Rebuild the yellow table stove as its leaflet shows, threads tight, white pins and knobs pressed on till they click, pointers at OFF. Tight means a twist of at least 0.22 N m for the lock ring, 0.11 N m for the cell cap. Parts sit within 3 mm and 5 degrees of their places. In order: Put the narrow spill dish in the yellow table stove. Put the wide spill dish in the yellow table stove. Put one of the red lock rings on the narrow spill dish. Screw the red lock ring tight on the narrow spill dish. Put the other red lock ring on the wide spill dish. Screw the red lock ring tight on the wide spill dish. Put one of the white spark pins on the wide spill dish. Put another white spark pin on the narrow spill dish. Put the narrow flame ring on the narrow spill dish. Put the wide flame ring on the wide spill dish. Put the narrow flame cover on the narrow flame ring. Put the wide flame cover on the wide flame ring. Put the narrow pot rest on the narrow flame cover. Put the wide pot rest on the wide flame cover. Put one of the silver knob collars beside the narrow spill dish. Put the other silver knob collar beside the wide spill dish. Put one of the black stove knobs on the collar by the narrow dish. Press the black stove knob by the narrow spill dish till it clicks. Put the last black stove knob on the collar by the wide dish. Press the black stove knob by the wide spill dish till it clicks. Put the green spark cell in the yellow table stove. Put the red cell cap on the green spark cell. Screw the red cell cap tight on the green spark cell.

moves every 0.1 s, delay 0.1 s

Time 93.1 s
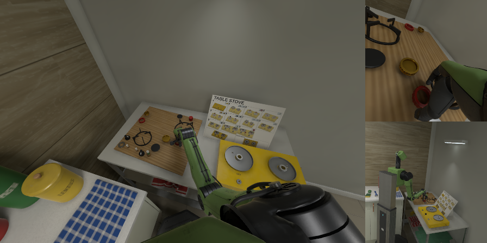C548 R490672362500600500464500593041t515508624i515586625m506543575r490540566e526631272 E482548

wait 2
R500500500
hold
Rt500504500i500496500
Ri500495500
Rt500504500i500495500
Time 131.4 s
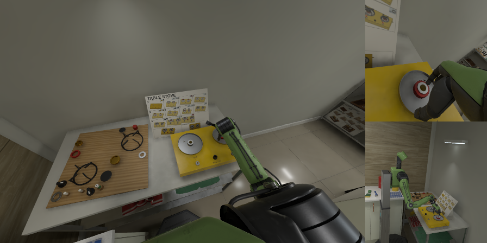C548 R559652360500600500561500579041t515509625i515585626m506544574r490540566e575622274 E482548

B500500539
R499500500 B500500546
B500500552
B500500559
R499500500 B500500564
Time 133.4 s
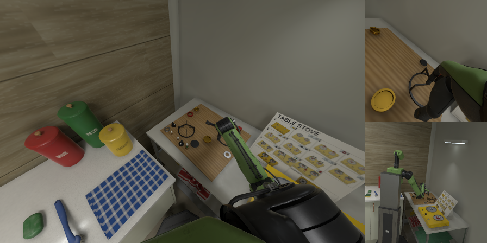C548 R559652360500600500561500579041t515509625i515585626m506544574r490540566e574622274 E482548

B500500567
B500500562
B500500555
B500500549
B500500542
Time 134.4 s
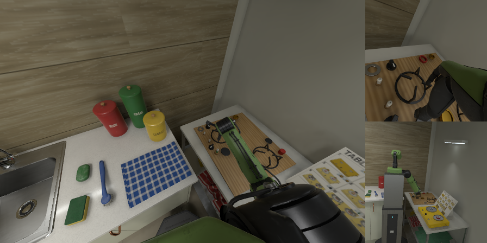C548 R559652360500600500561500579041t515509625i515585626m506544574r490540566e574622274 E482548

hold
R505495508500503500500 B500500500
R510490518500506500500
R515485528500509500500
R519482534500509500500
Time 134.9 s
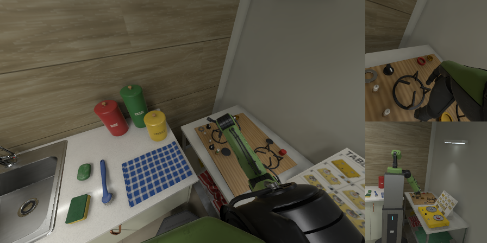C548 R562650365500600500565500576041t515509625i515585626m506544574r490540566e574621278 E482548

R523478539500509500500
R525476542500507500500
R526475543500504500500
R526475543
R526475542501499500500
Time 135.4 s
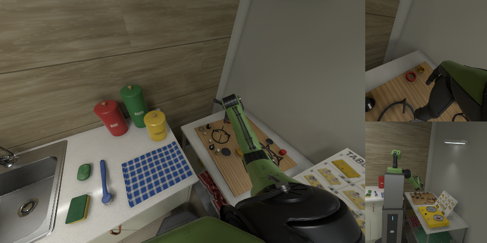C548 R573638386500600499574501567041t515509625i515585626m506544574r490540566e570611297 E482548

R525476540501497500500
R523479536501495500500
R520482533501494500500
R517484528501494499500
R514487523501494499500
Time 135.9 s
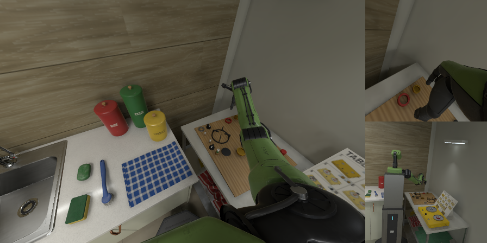C548 R585628405499600499569501572041t515509625i515585626m506544574r490540566e566595313 E482548

R511490517501494499500
R508492513501495499500
R504495508
hold
R500500500500500500500
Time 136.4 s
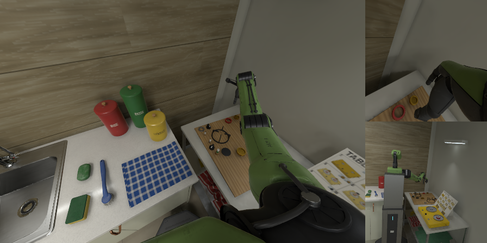C548 R589624412500600500563500577041t515509625i515585626m506544574r490540566e564584320 E482548

hold
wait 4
R499501500
hold
hold
hold
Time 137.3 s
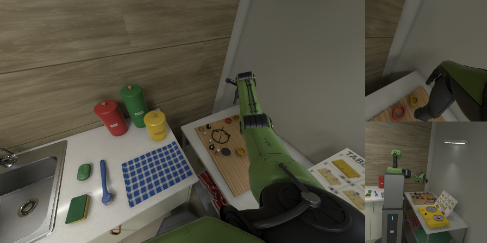C548 R589624412500600500563500577041t515509625i515585626m506544574r490540566e564584320 E482548

hold
R500503500e500504500
R500509500e500510500
R500516500e500517500
R500522500e500522500
R500527500e500524499
R500528500e499524499
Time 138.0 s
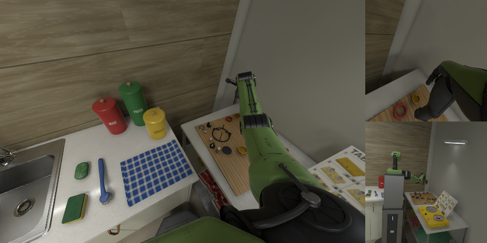C548 R589624412500600500563500577041t515509625i515585626m506544574r490540566e564584320 E482548

R499525500e500523500
R499524500e500523500
R499522500e500523500
R500522500e500523500
R500522500e500523500
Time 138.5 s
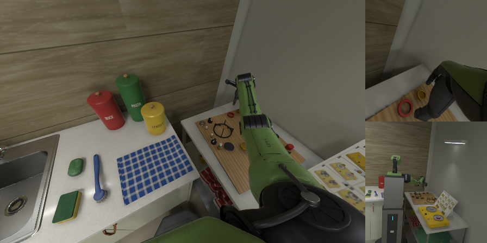C548 R589626412500600500563500577041t515509625i515585626m506544574r490540566e564585320 E482548

R500523500e500523500
R500522500e500522500
R500522500e500522500
R500521500e500522500
R500519500e500522500
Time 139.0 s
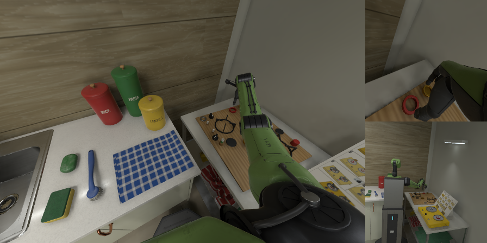C548 R589626412500600500563500577041t515509625i515585626m506544574r490540566e564585320 E482548

R500513500e501519500
R500506500
hold
hold
hold
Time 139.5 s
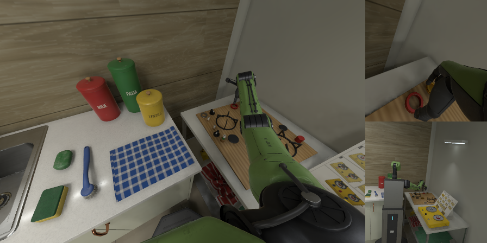C548 R589623412500600500563500577041t515509625i515585626m506544574r490540566e564584320 E482548

hold
R498510500
R497518499
R497522499500499500500
R499520500
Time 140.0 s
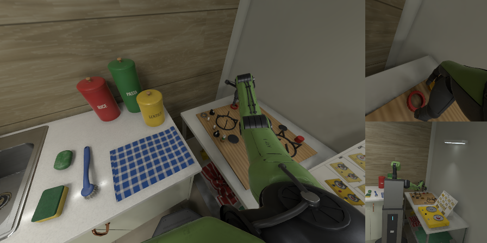C548 R588627412500600500563500577041t515509625i515585626m506544574r490540566e564585319 E482548

R499517500500499500500
R499515499500499500500
R500512499
R500509500
R500505500
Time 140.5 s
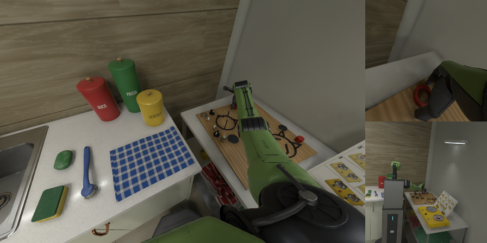C548 R588636412500600500562500578041t515509625i515585626m506544574r490540566e563587319 E482548

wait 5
R501501500
hold
hold
hold
Rt500503500i500496500
hold
hold
Rt500503500i500495500
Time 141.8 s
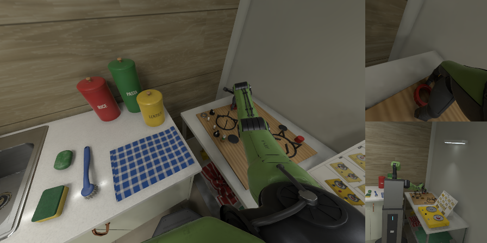C548 R588637412500600500562500578038t515510625i515583626m506544574r490540566e563587319 E482548

R499501500
Rt500503500i500495500
R499501500500499500500t500503500i500495500
hold
Rt500504500i500495500
R500501500500500500500i500499500
Rt500502500i500497500
Rt500508499i501490499m500500499r500500499
Rt501515497i502484497m500500497r500500497
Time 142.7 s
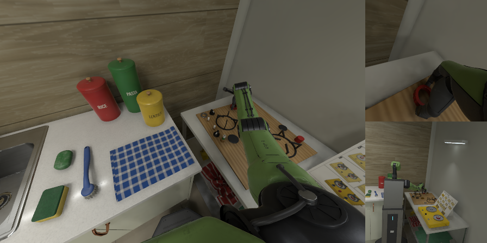C548 R588637412500600500562500579032t515514625i515578626m506544574r490540566e563587319 E482548

Rt501517497i502482497
Rt501518497i502481496m500500497r500500497
Rm500500497r500500497
Rm500500497
Rm500500497r500501497
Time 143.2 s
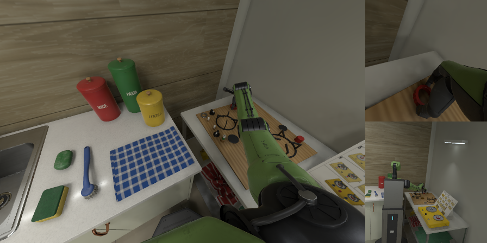C548 R588637412500600500562500579029t515515624i515576625m506544570r490540562e563588319 E482548

hold
R500499500m500500497r500501497
R500495500e500493500
R500488500e500486500
R499479500m500501497r500501498e500479500
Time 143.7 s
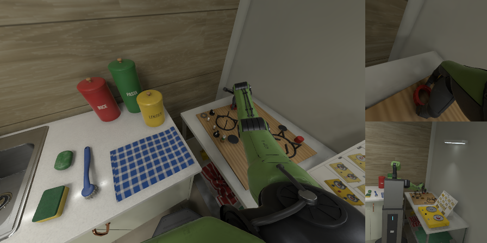C548 R588637412500600500562500579030t515515624i515576625m506544565r490541557e563588319 E482548

R499474500e500477500
R500469500e501476501
R500473500e501477500
R500475500e500477500
R500478499e500477500
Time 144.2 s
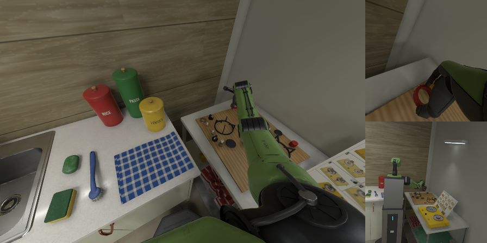C548 R588636412500600500562500579030t515515624i515576625m506545563r490542556e563588319 E482548

R500477500e500477500
R500479499e500478500
R500478500e500477500
R499477500e500477500
R499476500e500477500
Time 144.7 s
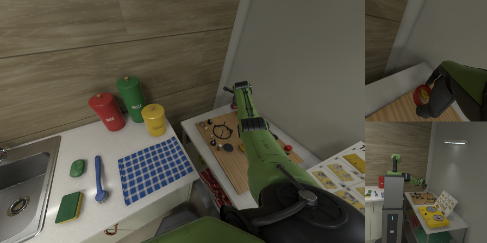C548 R588636412500600500562500579030t515515624i515576625m506545563r490542556e563589319 E482548

R499476499e500477500
R500478499e500477500
R500483500e499477500
R500490500e499484500
R500495500
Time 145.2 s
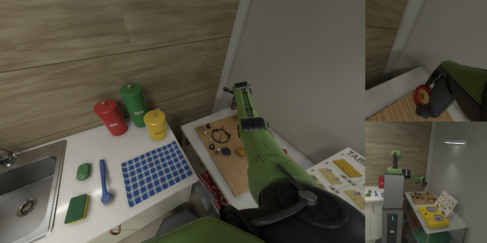C548 R588637412500600500562500579030t515515624i515576625m506545563r490542556e563587319 E482548

hold
Rt502518497r500501500
hold
hold
R496500494500502500500
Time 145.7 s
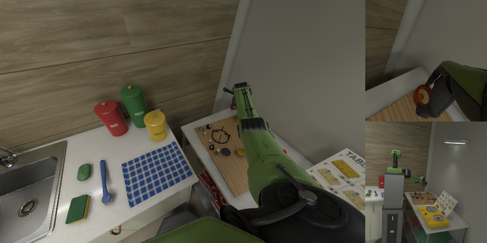C548 R588638412500600500562500579030t515515624i515576625m506545563r490543556e563588319 E482548

R493502486500505500500
R489505478500507500500
R487506473500507500500
R484507468500507500500
R482508463500507500500
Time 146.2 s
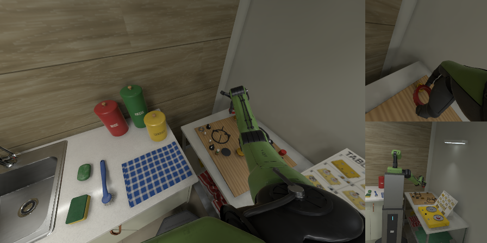C548 R584639402500600500569499573030t515515624i515576625m506545563r490543556e566598311 E482548

R479510458499506500500
R477511454499505500500
R475511452
R475511452
R475511453499499501500
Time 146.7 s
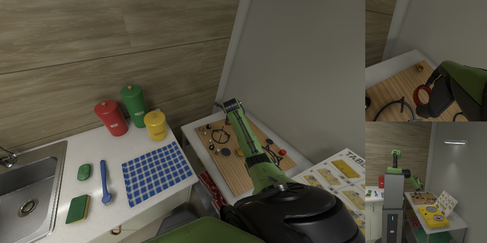C548 R574644382501600501574499567030t515515624i515576625m506545563r490543556e572612293 E482548

R475512453499497501500
R474512452499493500500
R475511452499490500500
R476511454499488500500
R478511458499487500500
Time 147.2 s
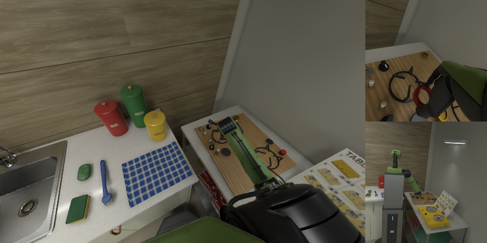C548 R563649357500600501568499573030t515515624i515576625m506545563r490543556e577620273 E482548

R481509466499487500500
R485507474500489500500
R490504486500494501500
R495502495
hold
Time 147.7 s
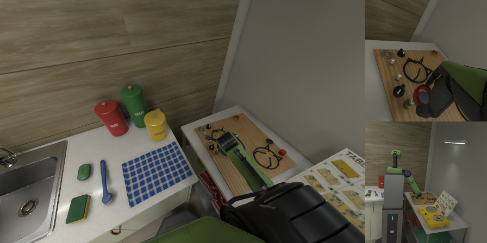C548 R555653341500600501553500585030t515515624i515576625m506545563r490543556e581622259 E482548

hold
hold
hold
B500500498
B500500492
B500500482
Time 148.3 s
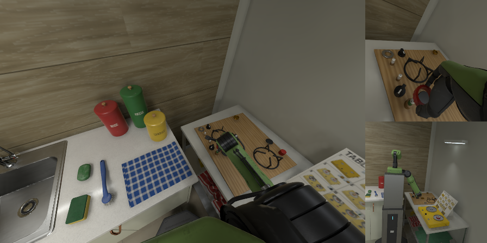C548 R554653341500600500553500585030t515515624i515576625m506545563r490543556e581622259 E482548

B500500471
R501500499 B500500461
B500500452
B500500444
B500500438
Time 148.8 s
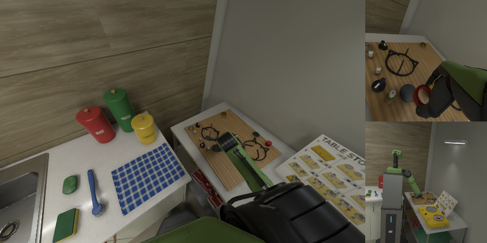C548 R555653341500600500553500585030t515515624i515576625m506545563r490543556e581622258 E482548

B500500431
R501499499 B500500425
B500500421
B500500418
R500500500500500500500 B500500416
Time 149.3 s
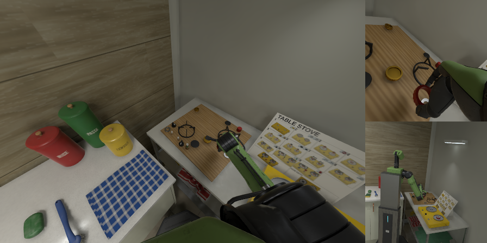C548 R555653341500600500553500585030t515515624i515576625m506545563r490543556e581622258 E482548

B500500414
B500500414
B500500416
B500500419
B500500422
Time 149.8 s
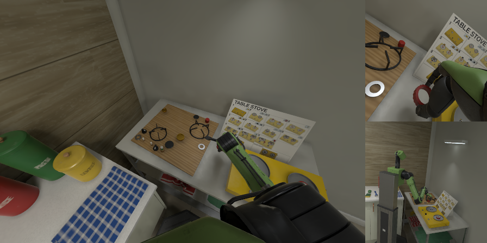C548 R555653341500600500553500585030t515515624i515576625m506545563r490543556e580622261 E482548

B500500427
B500500433
B500500440
B500500448
B500500457
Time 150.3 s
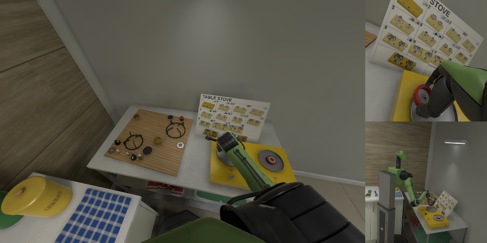C548 R555653341500600500553500585030t515515624i515576625m506545563r490543556e580622260 E482548

R499499500 B500500466
B500500475
B500500485
R499500501
hold
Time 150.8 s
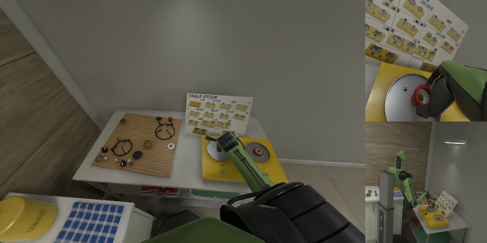C548 R555653341500600500553500585030t515515624i515576625m506545563r490543556e581622258 E482548

hold
hold
hold
R501503501500499500500
R501507501
R501508501500498500500
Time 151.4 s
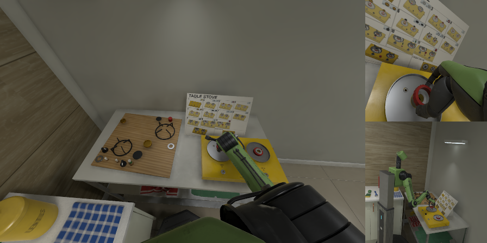C548 R555654341500600500553500585030t515515624i515576625m506545563r490543556e581622258 E482548

R500506500500498500500
R500503500
R500502499500499500500
hold
R500500500
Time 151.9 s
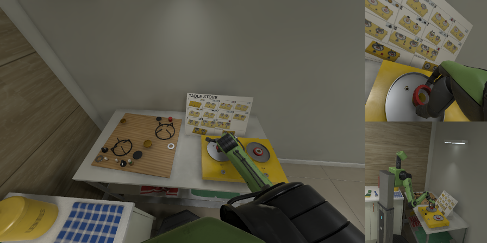C548 R555656341500600500551500586030t515515624i515576625m506545563r490543556e581622257 E482548

hold
hold
R500499500
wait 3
R499500500
R500501500
R500503500
R500504500
R500504500499499500500
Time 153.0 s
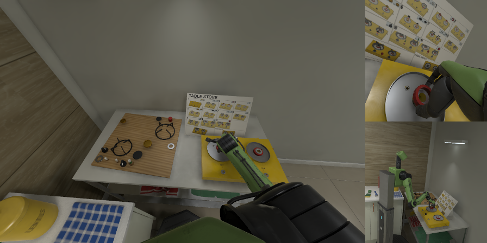C548 R555657342500600500550500586030t515515624i515576625m506545563r490543556e581622257 E482548

R500503500
R499501500500499500500
hold
hold
R500503500500499500500t501514498i501486498
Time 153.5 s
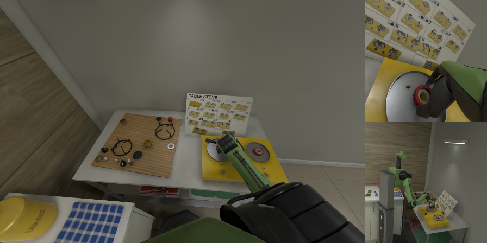C548 R555658342500600500549500587030t515515624i515576625m506545563r490543556e580623257 E482548

R500506500500498500500t500505500i500495500
R500505500t500499500i500501500
R500502500t500498500i500502500
Rt500497500i500503500
Rt500496500i500504500
Rt500494500i500507500m500499505r500498504
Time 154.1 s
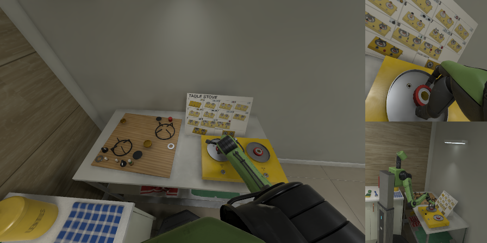C548 R555660342500600500548500588034t515513624i515579625m506545563r490543556e581623256 E482548

Rt500496500m500499506r500499505
Rm500501507r500499505
Rm500500506r500499506
R499500500500501500500m500500505
R498498499498505501500m500499504r500499504
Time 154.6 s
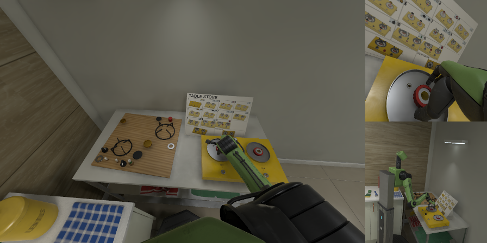C548 R555660342500600500548500588042t515508624i515586625m507545570r490541562e581623256 E482548

R496497498496510503500
R495496498495513504500
R495497498494515504500
R496496498495516504500
R497496497495517504500
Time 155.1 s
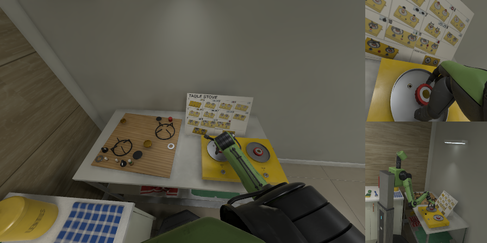C548 R553659341495600494562508578042t515508624i515586625m506544574r490540566e576625260 E482548

R502498492497516503500
R506499485499513501500i500495500
R505500477i500493500
R499500474500499500500i500490501
R492499475500491500500i501488501
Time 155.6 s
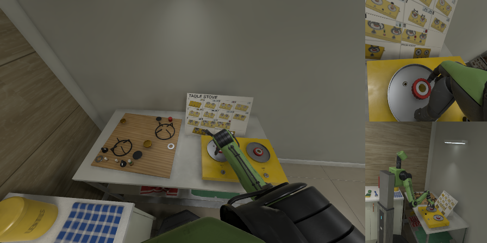C548 R554658335489599492578514561046t515508624i515593625m506544574r490540566e574625260 E482548

R487499480500485500500i501488501
R483500488500481500500i502490500
R481500495500480500500
R481501505500482500500
R482501512500486500500i500503500
